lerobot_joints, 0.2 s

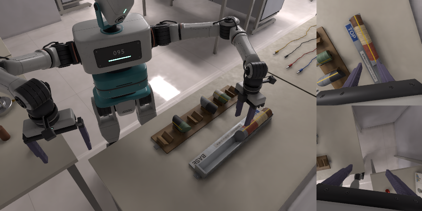R joints 119 41 -103 79 -70 101 -143, 513 -270 259, 0 0 -100, 0 -100 0, 128. L joints 111 65 -113 83 -83 83 109, 504 450 108, 7 1 -100, 100 4 7, 55. Torso joints 363. Base. Camera 985 -110 874, -66 22 -72, 34 94 -3
{"right_j1.pos": 119.2, "right_j2.pos": 41.2, "right_j3.pos": -102.8, "right_j4.pos": 78.6, "right_j5.pos": -69.9, "right_j6.pos": 101.1, "right_j7.pos": -143.2, "right_grip.pos": 100, "left_j1.pos": 110.5, "left_j2.pos": 64.6, "left_j3.pos": -113.5, "left_j4.pos": 83.1, "left_j5.pos": -82.5, "left_j6.pos": 82.7, "left_j7.pos": 108.6, "left_grip.pos": 43, "t1.pos": 362.9, "forward.pos": 0.0, "left.pos": 0.0, "turn_left.pos": 0.0}

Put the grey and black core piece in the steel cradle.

{"right_j1.pos": 119.2, "right_j2.pos": 41.2, "right_j3.pos": -102.8, "right_j4.pos": 78.6, "right_j5.pos": -70.0, "right_j6.pos": 101.0, "right_j7.pos": -143.2, "right_grip.pos": 100, "left_j1.pos": 113.0, "left_j2.pos": 74.5, "left_j3.pos": -112.1, "left_j4.pos": 96.4, "left_j5.pos": -85.0, "left_j6.pos": 83.1, "left_j7.pos": 96.9, "left_grip.pos": 48, "t1.pos": 362.9, "forward.pos": 0.0, "left.pos": 0.0, "turn_left.pos": 0.0}
